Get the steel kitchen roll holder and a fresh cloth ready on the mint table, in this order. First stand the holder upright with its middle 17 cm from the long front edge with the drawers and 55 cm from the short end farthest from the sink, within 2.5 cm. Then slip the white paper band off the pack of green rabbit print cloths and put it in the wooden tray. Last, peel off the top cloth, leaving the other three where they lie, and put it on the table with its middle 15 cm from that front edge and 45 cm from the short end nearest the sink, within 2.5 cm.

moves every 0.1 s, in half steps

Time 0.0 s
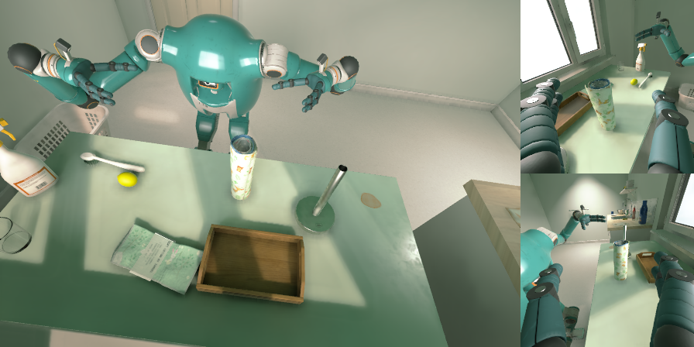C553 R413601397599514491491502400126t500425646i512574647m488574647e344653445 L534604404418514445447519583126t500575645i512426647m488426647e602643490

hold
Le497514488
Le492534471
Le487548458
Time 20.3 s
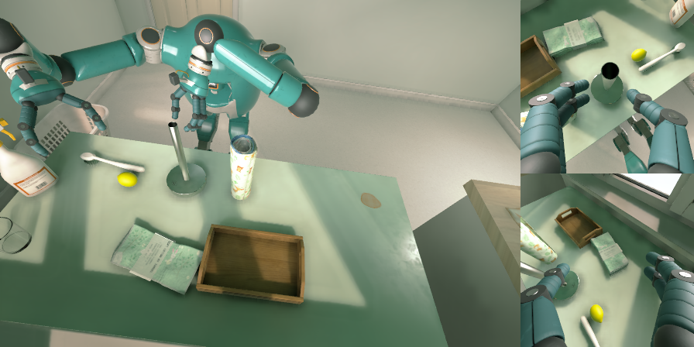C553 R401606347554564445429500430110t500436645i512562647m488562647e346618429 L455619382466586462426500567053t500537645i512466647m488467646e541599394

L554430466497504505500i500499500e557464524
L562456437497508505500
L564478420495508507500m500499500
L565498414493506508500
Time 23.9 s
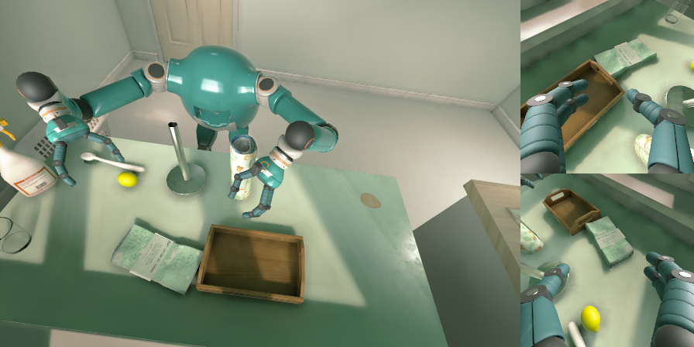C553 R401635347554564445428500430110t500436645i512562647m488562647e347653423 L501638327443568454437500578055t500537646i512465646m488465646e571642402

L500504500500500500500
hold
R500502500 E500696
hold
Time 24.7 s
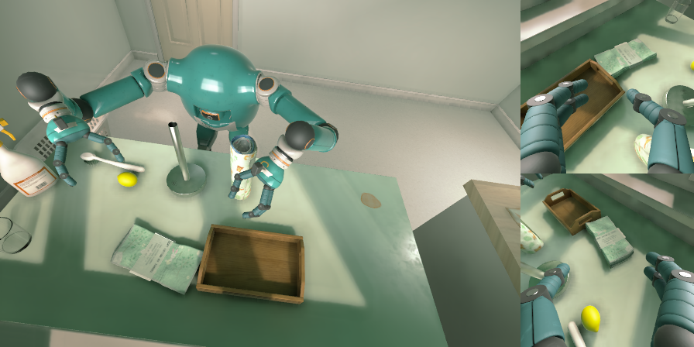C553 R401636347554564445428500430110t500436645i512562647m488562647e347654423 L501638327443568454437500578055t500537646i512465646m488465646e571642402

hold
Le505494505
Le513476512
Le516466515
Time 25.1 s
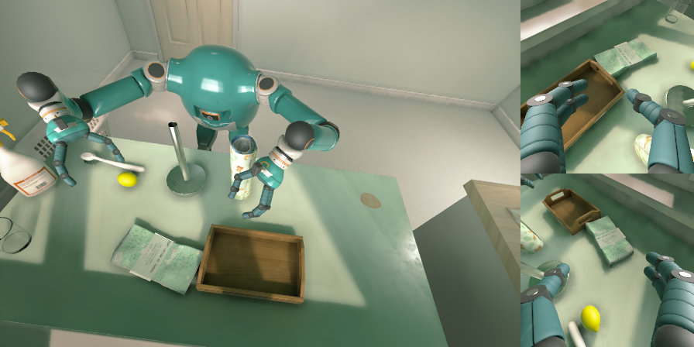C553 R401636347554564445428500430110t500436645i512562647m488562647e346654423 L501638327443568454437500578055t500537646i512465646m488465646e572639403

L500500500e516464517
Le514464515
Le511468514
Re498496502 Le509468514
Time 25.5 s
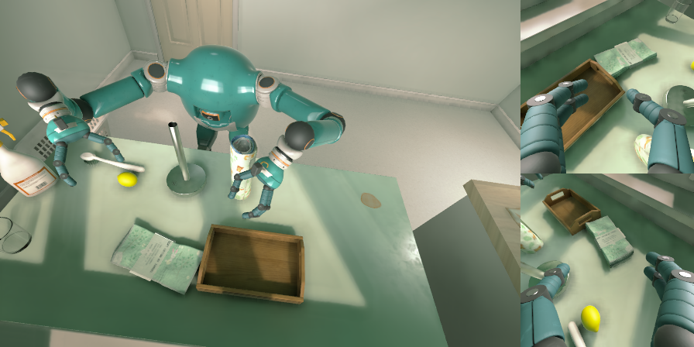C553 R401636347554564445428500430110t500436645i512562647m488562647e346654423 L501638327443568454437500577055t500537646i512465646m488465646e575632406

L500502502e507466515
Le504476509
hold
hold
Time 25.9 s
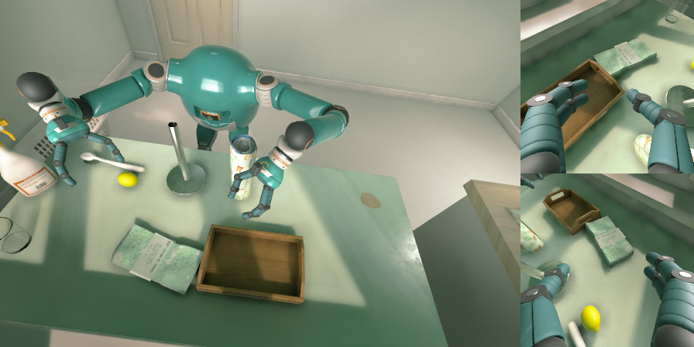C553 R401636347554564445428500430110t500436645i512562647m488562647e346653424 L501638327443568454437500578055t500537646i512465646m488465646e576627408

hold
hold
R507502494503508503500 L486510491496506499500t500497500i500503500m500503500
R514506489507516505500 L470520484491514496500t500488500i500511500m500512500
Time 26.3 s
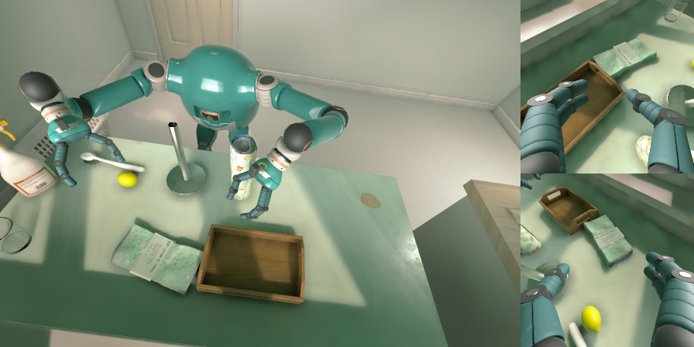C553 R401636347552565444427500432110t500436645i512562647m488562647e347653423 L499639326442568454438501579054t500536646i512465646m488465646e576627408

R521508483510522508500 L456530475487520495500t500488500i500512500
R524510480512526510500 L446536469484524493500t500488500i500512500m500512500
R526510478512530510500 L437546465484526491500t500488500i500512500m500512500
R525512476514530509500 L432550460484526491500t500497500i500501500m500501500
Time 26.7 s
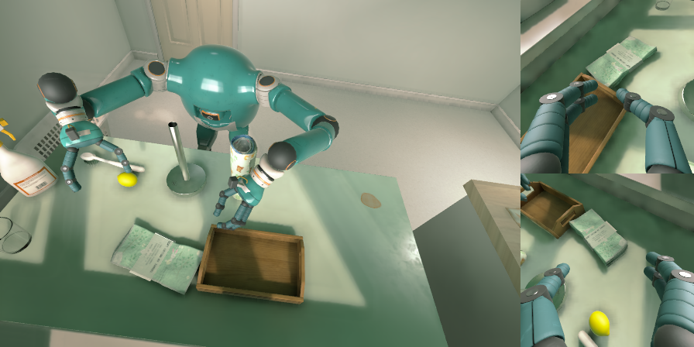C553 R406638342534574442414500450110t500436645i512562647m488562647e352648418 L486648319438566458455515588023t500520646i512480647m488480647e568632400

R526512478514530509500 L427554457484524491500t500492498i500505499m500505499
R526510478513532512500 L429554456486524491500t500496500i500503500m500503500
R525510476513532512500 L432556460486524491500i500504500m500505500
R525512474513530512500 L437556463483526489500i500504501m500504501
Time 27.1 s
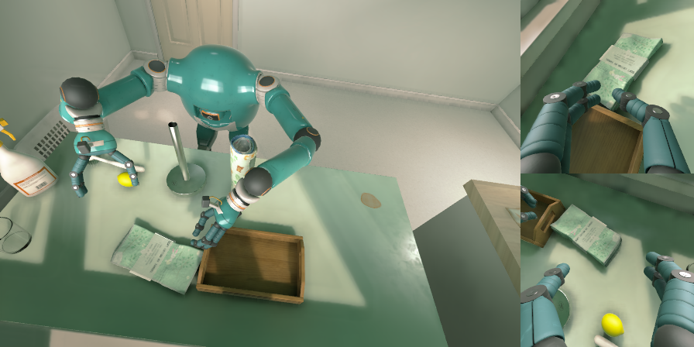C553 R412641337514582444404496471110t500436645i512562647m488562647e362643410 L471661310435566463474527593015t500516645i512483646m488484647e553639391

R525520466510528510500 L441560464483526489500t500494498i500504499m500504499
R527528453506524511500 L448562468484526491500t500486494i500510496m500510496
R525542435500516510500 L465566479489518494500t500501500i500501500m500501500
R522550422494508510500 L483568487t500505502
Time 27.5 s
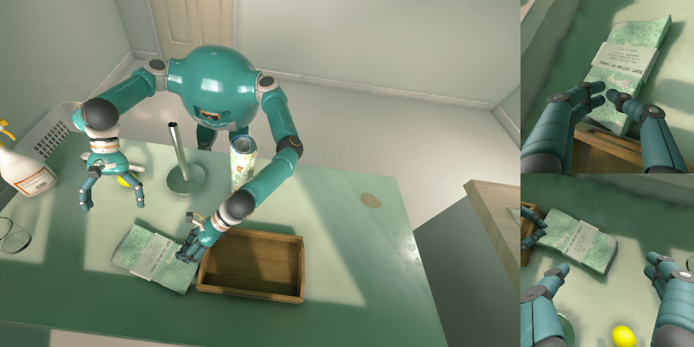C553 R416647327500584446402491485110t500436645i512562647m488562647e374640403 L462673304433567467490536593000t500507642i512490644m488490645e539646387

R521556420490502508500 L493556495498502498500
R520554424485498507500 L498538498
R517548437479488505500 L500518500
R516542449474480504500
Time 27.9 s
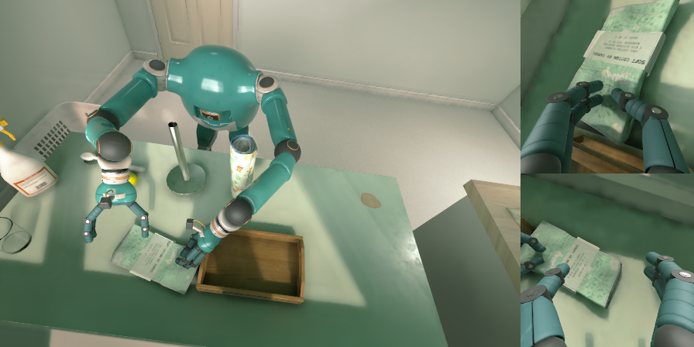C553 R420658311497578438403484484110t500436645i512562647m488562647e382645401 L461681304433567467491537592011t500514645i512486646m488487647e538650387

R518540459472478504500e479540509
R525544464474478504500 L500502500
R534554470482486502500 Lm500499500
R546560476
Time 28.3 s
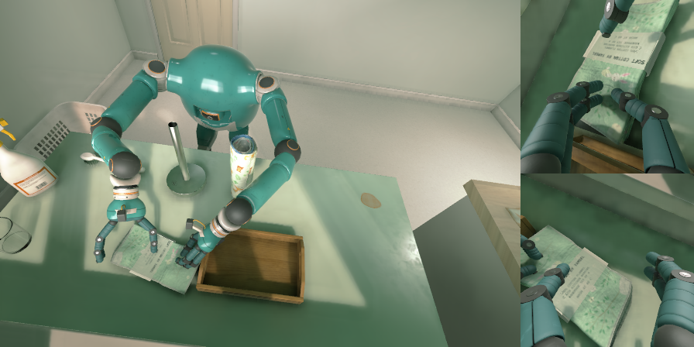C553 R427670302505567425406478474110t500436645i512562647m488562647e380654402 L461681304433567467491537592011t500514645i512486646m488486647e538650387

R541552483 Lt500502501
R528536490500500500500
R513520495
hold
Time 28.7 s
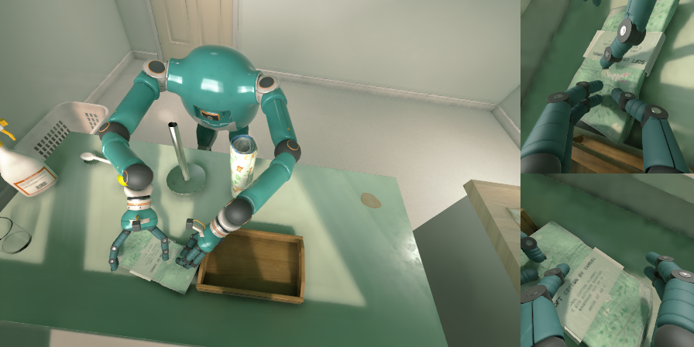C553 R433676300505566425406478474110t500436645i512562647m488562647e386657400 L461681304433567467491537592011t500515645i512486646m488486647e538650387

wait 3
R500500500 Lt500502500
R500504500
R500510498 Lt500503501
R500512498
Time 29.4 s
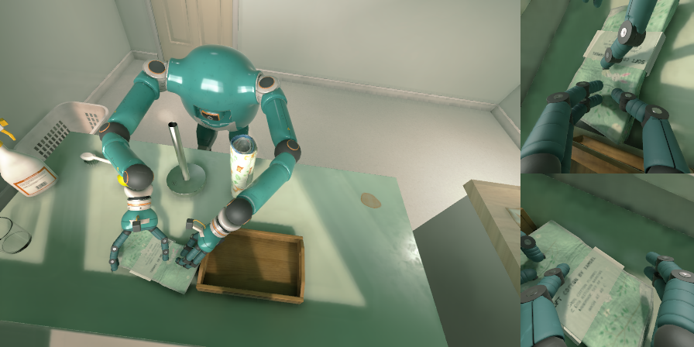C553 R433677300505566425406478474110t500436645i512562647m488562647e386658401 L461681304433567467491537592012t500515645i512486646m488486647e538650387

R500512500
R500512500
R500512500
R502512500
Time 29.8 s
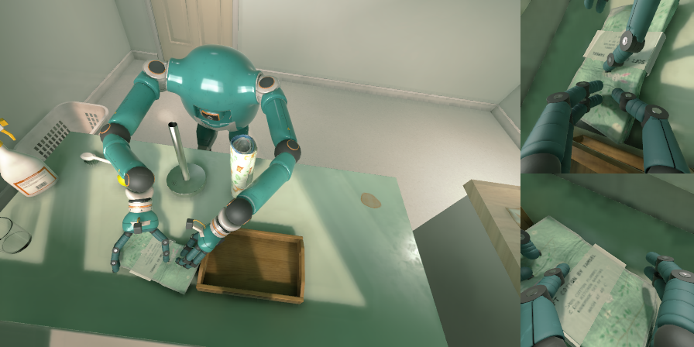C553 R433680300505566425406478474110t500436645i512562647m488562647e386659401 L461681304433567467491537592012t500515645i512486646m488486647e538650387

R502512500
R500514500
R500514500
R500500498
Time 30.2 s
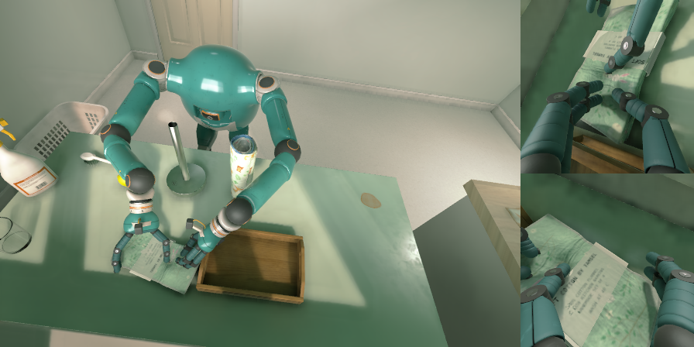C553 R433681300506566425406478474109t500437645i512562647m488562647e385661401 L461681304433567467491537592012t500515646i512486646m488486647e538650387

hold
R500502500
L500500500
Rt500498501
hold
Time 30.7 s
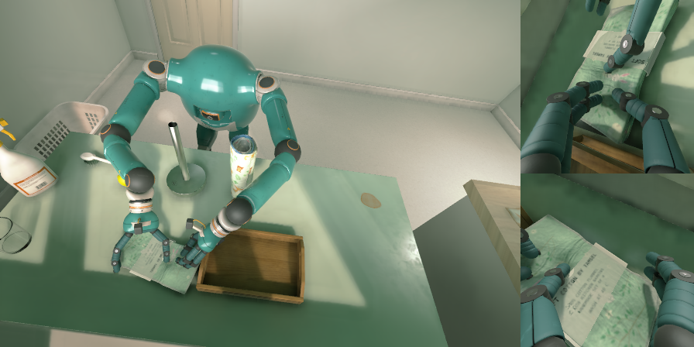C553 R433680300505566425406478474109t500437645i512562647m488562647e386660401 L461681304433567467491537592012t500515646i512486646m488486647e538650387

R498504500t500506500i500496500m500496500 L500504498
R495506503t500512500i500489500m500489500 L500514498
R491508506t500511499i500489500m500489500 L500524500
R483508508t500509500i500489500m500489500 L500530500
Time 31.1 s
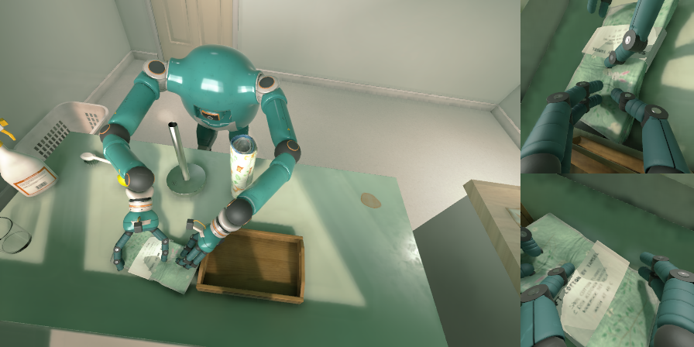C553 R432681301506566425406478474091t500445646i512553647m488553647e384661401 L461683304433566466491538592011t500513645i512486646m488485647e538651387

R479508509t500507500i500489500m500489500 L502538498m500501500
R481506508t500506500i500496500m500496500 L502542498t500505502
R481506506t500507500i500496500m500496500 L503546497t500507503
R480508504i500500499m500500499
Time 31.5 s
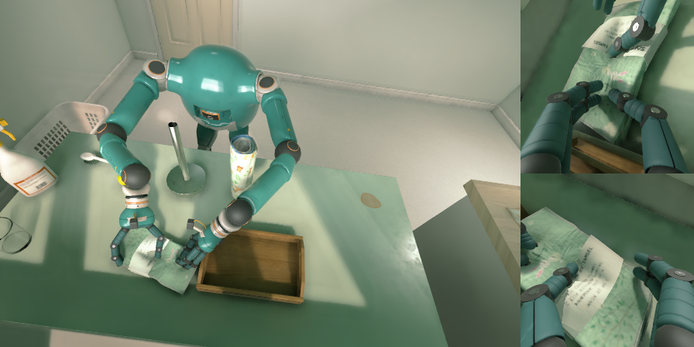C553 R429681304505566425406478474080t500449645i512546647m488546647e381662403 L460683304432565466491538592008t500510643i512486646m488484647e539652387

R479506505i500493500m500493500 Lt500510504m500503500
R474504504t500502500i500498500m500498500 Lt500511504m500504499
R470502503t500505500 Lt500512504
R469500501t500502500i500499500m500499500 Lt500513505m500505499
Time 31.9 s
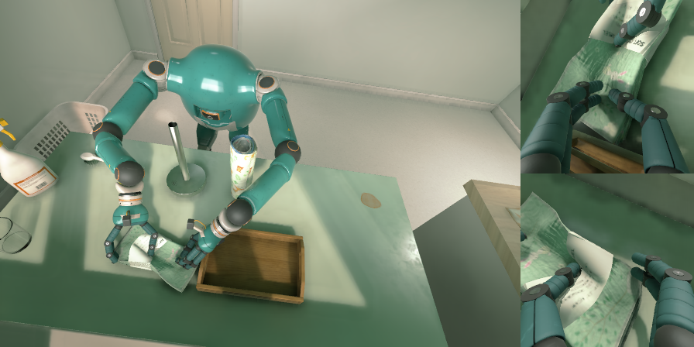C553 R423680306505566425406478474074t500451645i512543647m488543647e376663405 L460683304432565466491539592009t500511643i512486646m488484647e539653387

R467498501t500510500i500493500m500493500 Lt500514505
R467498501t500515499i500488499m500488499 Lt500515505
R466498501t500515499i500489499m500489499 Lt500515506m500505500
R460500503t500501500i500506500m500506500e468492513 Lt500516506
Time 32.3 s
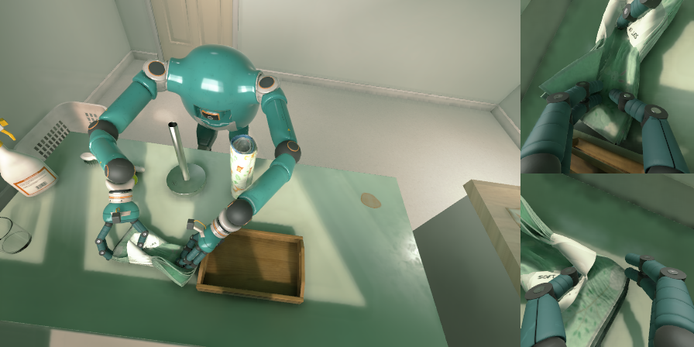C553 R416679307505566425406478474056t500460645i512532646m488532646e371663407 L460683304432565466490539592009t500512644i512486646m488485647e539653387

R457502501t500496500 Lt500517506m500505499
R471504498 L503546497
Lt500517505
Rt500505500 Lt500518505
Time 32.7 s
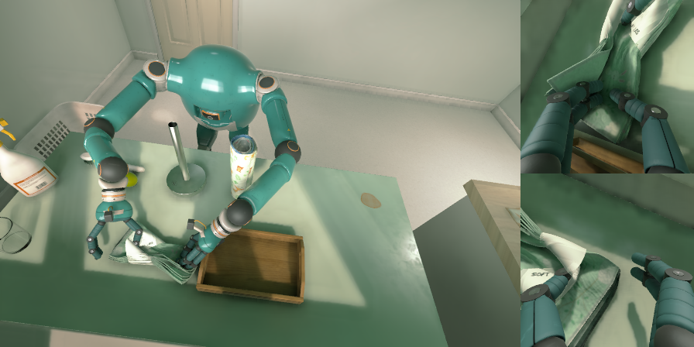C553 R412679307505566425406478474075t500450645i512542647m488542647e367662409 L460683304432564466491539592009t500512644i512486646m488486647e539653387

R499504496t500506500 L499504496500500500500
Rt500508500 Lt500519505
Rt500508500 Lt500516504
R498500498500500500500t500507500 Lt500511503
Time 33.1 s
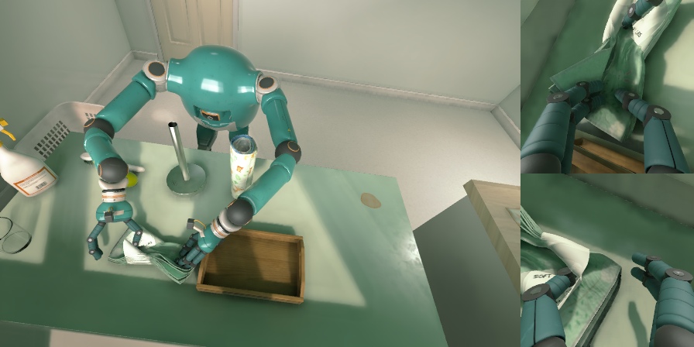C553 R412680307505566425406478474072t500454645i512543647m488543647e368662409 L460682304431564466490539592015t500520647i512486647m488490646e539652387

Rt500507500 Lt500509502m500499500
Lt500507502m500498501
Rt500507500 Lt500506502m500497501
Lt500505501m500496501
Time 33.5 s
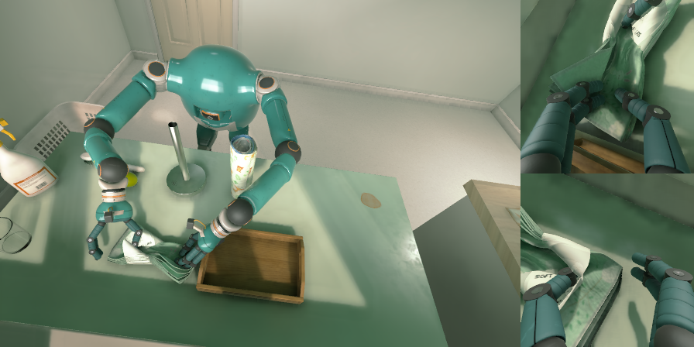C553 R412680307505567426406478474070t500455646i512543647m488543647e368662409 L460682304431564466490539592015t500520647i512486647m488489646e539652387

Lt500504501m500496501
Lt500504501m500496501
L502520498t500503501m500496501
L502530498t500503501m500496501
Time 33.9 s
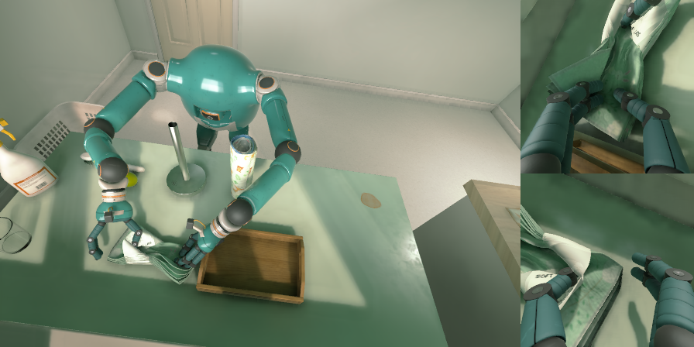C553 R412680307505566425406478474070t500456646i512543647m488543647e368662409 L460682304431564466490539592014t500517646i512486647m488487646e539652387

R491502498 L503538497t500503501m500496501
R483502498 L505542497t500503501
R473502498 L505544497
R467502497500500500500 L507542494
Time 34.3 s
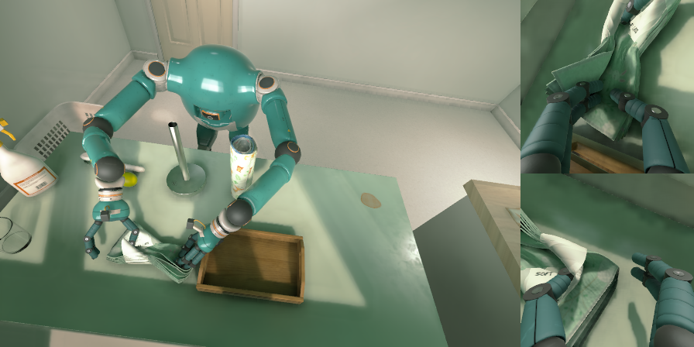C553 R409679308505566425406478474071t500454646i512543647m488543647e366662409 L459683304430562465490539591011t500513644i512486647m488484647e539654387

R461502498 Lt500507503
R451504501 L509540494t500508503m500501500
R443504500t500510499
R445502502 Lt500509504m500502500
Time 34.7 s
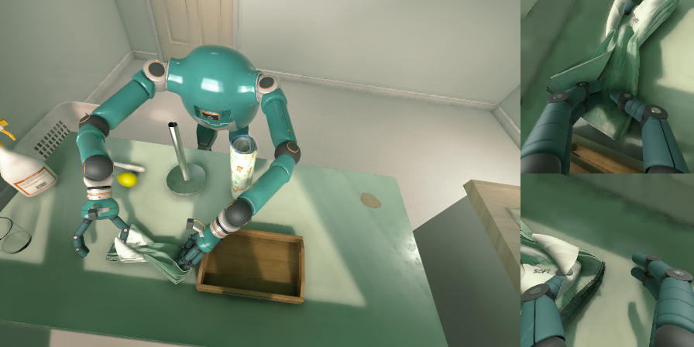C553 R401679308506566425406479474075t500451645i512543647m488543647e362663412 L459683304430563466490539591010t500512644i512486647m488483647e539654387

R451502501t500512499 Lt500510504
Rt500514500 Lm500503500
Rt500515500 Lt500511504
Rt500516499 Lm500503500
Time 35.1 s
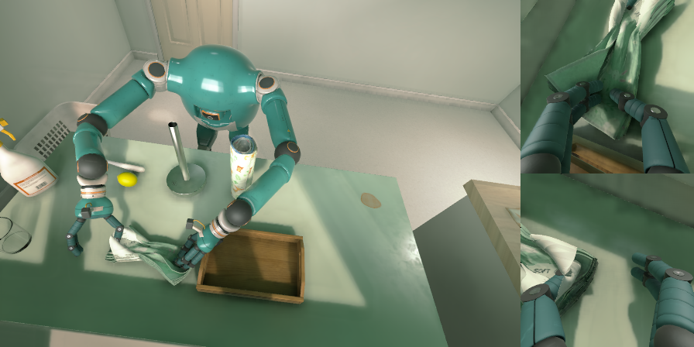C553 R398679309506566425406479474075t500451645i512543647m488543647e359663414 L459683304430562465490539591010t500513645i512486647m488484647e538654387

Rt500517499 Lm500504499
Rt500518499 Lt500512503
Rt500518499
R485502495t500518499 Lm500504499
Rt500518498 Lt500512504
Rt500518498 Lm500504499
Rt500518498 Lt500512504
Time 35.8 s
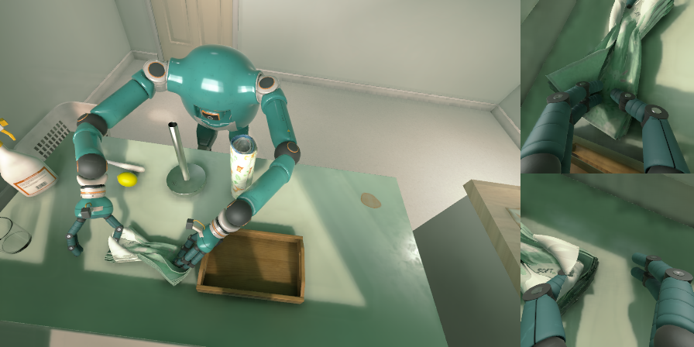C553 R398679309506566425406479474071t500455645i512543647m488543647e359663414 L459683304430562465490539591011t500513645i512486647m488485647e538654387

Lt500513504
hold
Lm500505498
hold
Rt500514498 Lt500513504
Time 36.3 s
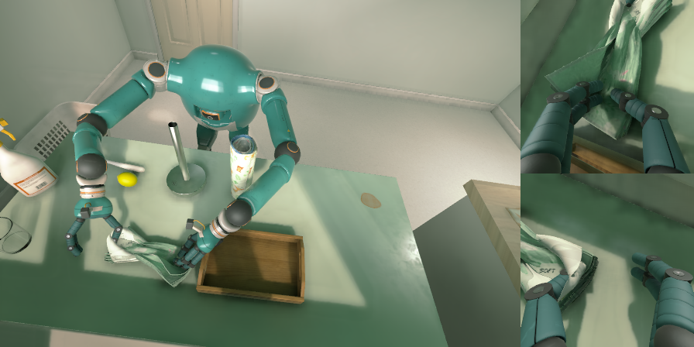C553 R398679309506566425406479473068t500458645i512543647m488543647e359663414 L459683304430562465490539591011t500514645i512486647m488486647e538654387

Rt500513498
hold
Rt500512499 Lt500514504
R483504496 L512542497
R465504499t500511499 L512548497m500504499
R447504501e471490519 L512552497
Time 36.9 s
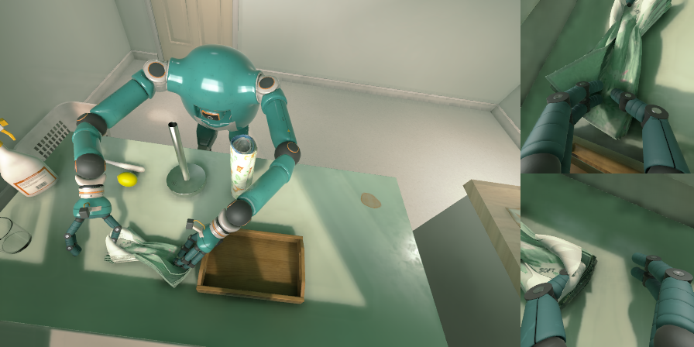C553 R396679309506566425406479473069t500457646i512543647m488543647e358663415 L459683304430562465489540591010t500514645i512486647m488486646e539654387

R439504503
R439502501 Lt500515505
R437504502
R437504502
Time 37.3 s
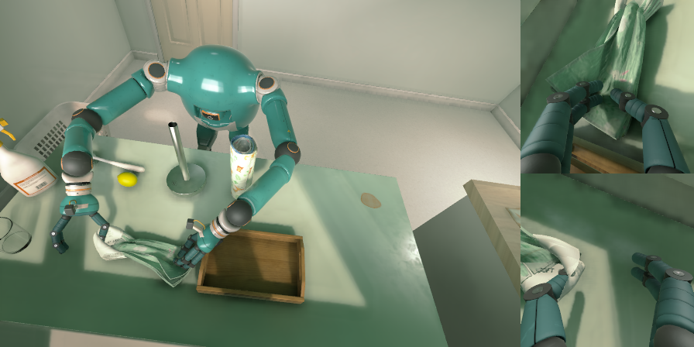C553 R386679311506566425406479474070t500456646i512543647m488543647e353661419 L459683304429562465489540591010t500513645i512486647m488486647e539654387

R441504501
R451502501
R479502498t500501499 Lt500516505
Rt500491501
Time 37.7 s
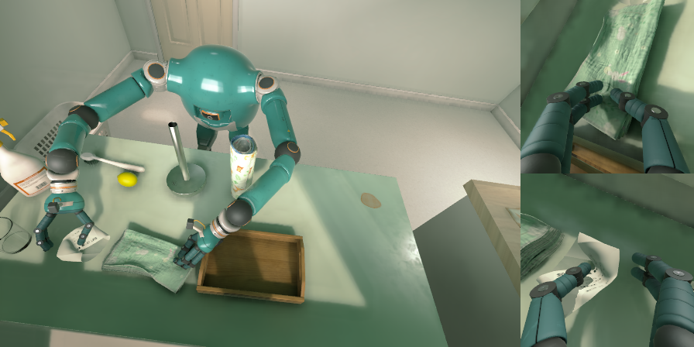C553 R377679312505566425406478474058t500468645i512543647m488543647e349661422 L459683304430562465489540591010t500513645i512486647m488486647e539654387

Rt500489501
Rt500491501
Lt500517505
hold
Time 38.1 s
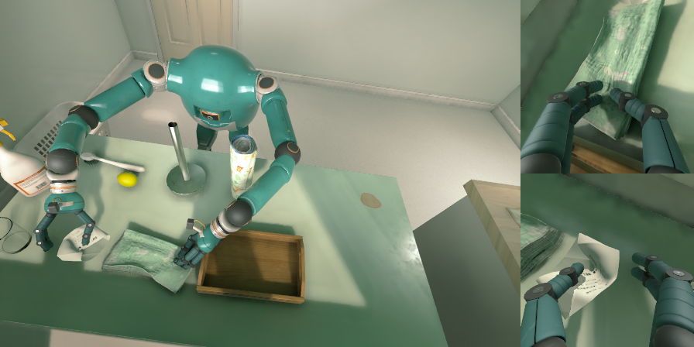C553 R377679312505566425406478474069t500456646i512543647m488543647e349661422 L459683304430562465489540591010t500513645i512486647m488486647e539654387

R501506494
R502508491
R502508491
hold
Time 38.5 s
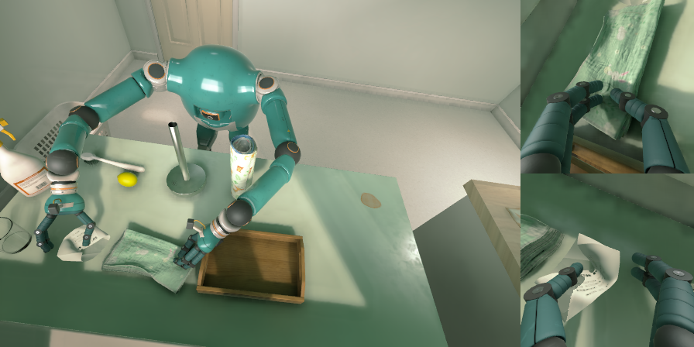C553 R377680311505566425406478474070t500456646i512543647m488543647e349661422 L459683304429562465489540591010t500513645i512486647m488486647e539654387

hold
R501506496t500504500i500496500m500496500 L511538495t500522504i500496500m500500499
R502510498t500505500i500495500m500495500 L511524495t500529503i500491500m500493499
R502512500i500495500m500495500 L510508498t500530502m500491500
R500508500t500505500i500495500m500495500 L506494501t500528501m500490500
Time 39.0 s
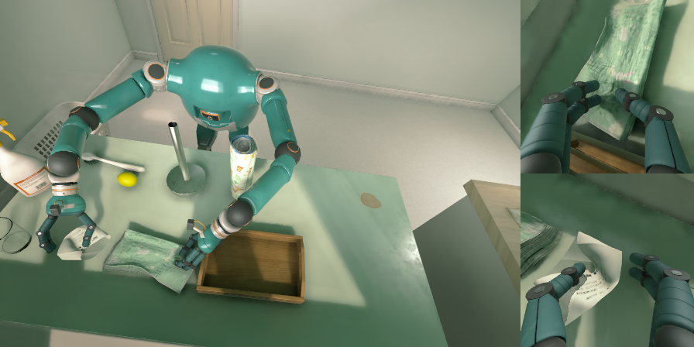C553 R378681311506566426406478474062t500460646i512539647m488539647e349662422 L460682303431563465489539592025t500523646i512480647m488482646e539653387

R500506502t500505500i500495500m500495500 L507476505m500493501
R500508502t500505500i500495500m500495500 L511460504502500498500t500514501m500497501
R500506502t500505500i500495500m500495500 L520450506507498503500t500505501m500500501
R500504502t500505500i500495500m500495500 L526450509513494505500t500491500
